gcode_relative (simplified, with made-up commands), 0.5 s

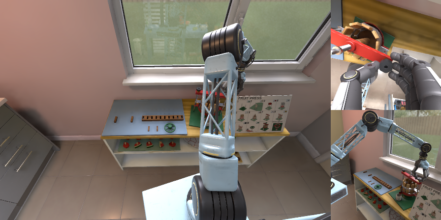R 642 -502 285, 0 0 -100, -9 -100 0, 30, tips 0 -27 176, 30 20 177, 0 26 178, -30 19 177. Camera 17 181 919, 66 -19 -72, -28 -96 0

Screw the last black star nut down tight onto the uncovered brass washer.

G91 G1 X0.0 Y0.4 Z-0.1 A-0.2 B-0.2 C-48.4 S15.1
M100 (thumb) 0.0 -2.3 0.4
M100 (index) 0.0 -0.6 0.0
M100 (middle) 0.0 0.5 0.4
M100 (ring) 0.0 0.1 0.1
